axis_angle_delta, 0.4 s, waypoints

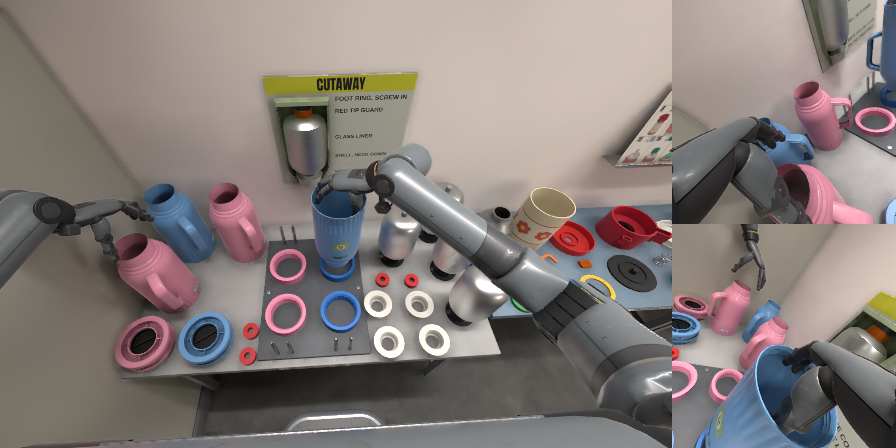R 592 -38 329, 6 14 -99, 51 85 16, 90, tips 19 0 125, 29 106 123, 6 106 125, -18 103 122. L 538 459 319, -6 -11 -99, -97 22 3, 96, tips 17 13 122, 29 -106 123, 6 -108 125, -18 -107 121. Base. Camera 126 -3 869, 61 -3 -79, -5 -100 0

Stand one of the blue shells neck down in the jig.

right position: 0.3 0.0 -0.3; rotation: -0.93 0.29 -0.23 2.1; gripper: 9.6; thumb: 0.6 -4.2 -1.9; index: 0.0 -0.1 0.0; middle: 0.0 1.4 -0.4; ring: -0.4 3.5 -1.9
left position: -0.2 1.7 -0.9; rotation: 0.84 -0.48 -0.26 7.3; thumb: 0.0 -0.1 0.0; index: 0.0 0.1 0.0; middle: 0.0 0.0 0.0; ring: 0.0 0.0 0.0
base: 0.0 0.0 0.0
